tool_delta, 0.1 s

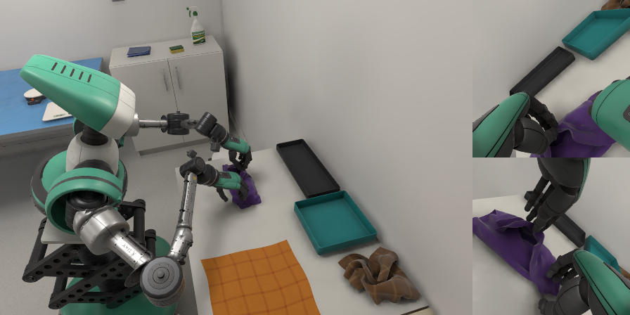R -54 765 742, 9 100 3, 92 -9 37, 36, tips 15 21 125, 21 72 125, 4 72 126, -13 73 122, -28 75 109. L -22 724 843, 1 100 0, -99 1 -16, 0, tips 14 -44 122, 20 -56 126, 5 -53 124, -12 -50 122, -28 -51 109. Base. Camera 802, -3 63 78, 100 5 0

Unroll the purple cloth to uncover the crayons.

R500497502499499505501t500499499i500500500m500500500r500500500l500500500 Lt504479490i500517493m500504498r500500500l500500500 B500500500
